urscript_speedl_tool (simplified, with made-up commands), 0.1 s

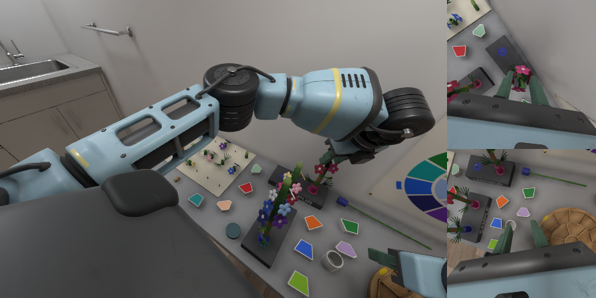R 321 376 102, 8 87 49, 98 0 -17, 38. L 312 353 343, -3 93 36, 100 0 9, 34. Base. Head 44 42. Camera 523, 0 67 74, 100 0 0

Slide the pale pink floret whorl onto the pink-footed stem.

right: speedl(in_tool([0.000, 0.000, 0.000, 0.00, 0.00, 0.00]), a=5)
right: rq_move(167)
left: speedl(in_tool([0.000, 0.000, -0.041, 0.00, 0.00, 0.00]), a=5)
left: rq_move(176)
set_base([0.000, 0.000, 0.00])
set_head([0.00, 0.00])
